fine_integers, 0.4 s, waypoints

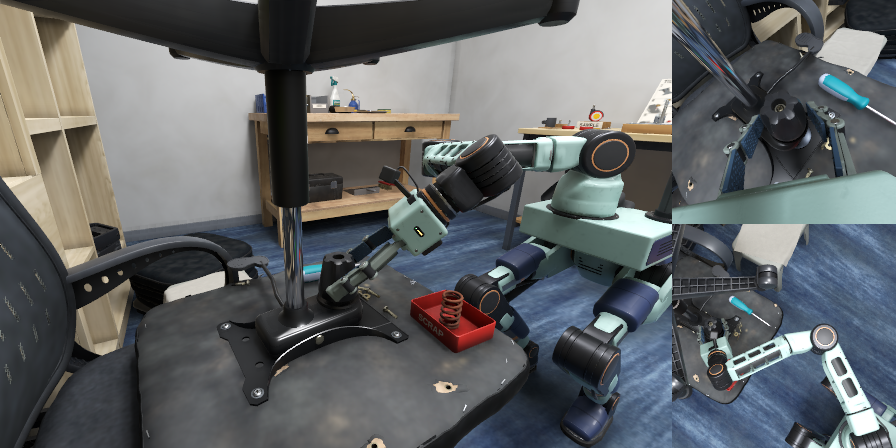R 704 -30 625, 60 -42 -68, -57 -82 0, 77. Base. Camera 942 390 886, -45 -83 -33, -88 47 0
70416,-2961,62548,25482,-7990,11182,7707,0,0,0

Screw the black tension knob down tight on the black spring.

70304,-3291,62563,28117,-2881,11503,7707,0,8,4
